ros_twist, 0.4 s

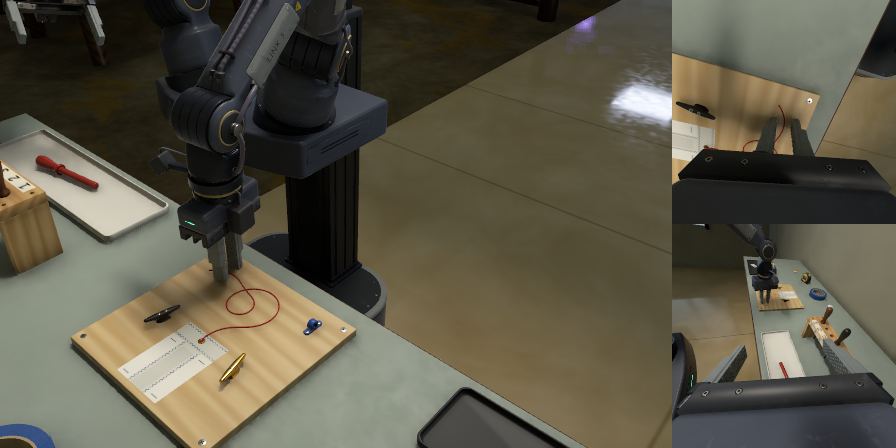R 406 -35 243, 30 83 -47, 95 -22 22, 110. L 454 403 26, 0 0 -100, -98 -18 0, 20. Camera 876 989 590, -61 -55 -57, -67 74 0

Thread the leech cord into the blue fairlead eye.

right_twist: {linear: {x: 0.000, y: 0.000, z: 0.000}, angular: {x: 0.00, y: 0.00, z: 0.00}}
right_gripper: {position: 0.110}
left_twist: {linear: {x: 0.000, y: 0.000, z: -0.006}, angular: {x: 0.00, y: 0.00, z: 0.00}}
left_gripper: {position: 0.008}
